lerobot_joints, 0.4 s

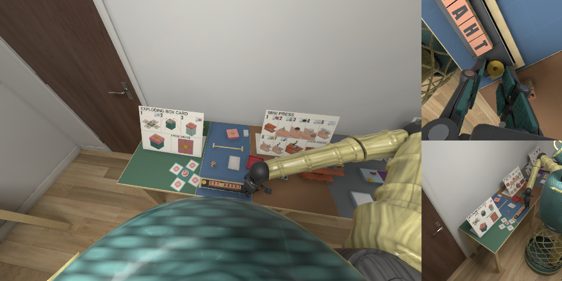R joints 91 54 48 141 -125 -65 58, 394 -201 50, 1 0 -100, 59 -81 0, 29. Torso joints 777. Base. Camera 126 0 819, 62 1 -78, 2 -100 0
{"j1.pos": 90.7, "j2.pos": 54.2, "j3.pos": 47.8, "j4.pos": 141.0, "j5.pos": -124.7, "j6.pos": -64.9, "j7.pos": 58.5, "grip.pos": 26, "t1.pos": 776.6, "forward.pos": 0.0, "left.pos": 0.0, "turn_left.pos": 0.0}

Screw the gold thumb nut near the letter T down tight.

{"j1.pos": 98.4, "j2.pos": 50.7, "j3.pos": 39.3, "j4.pos": 139.7, "j5.pos": -123.3, "j6.pos": -58.6, "j7.pos": 17.8, "grip.pos": 33, "t1.pos": 776.8, "forward.pos": 0.0, "left.pos": 0.0, "turn_left.pos": 0.0}
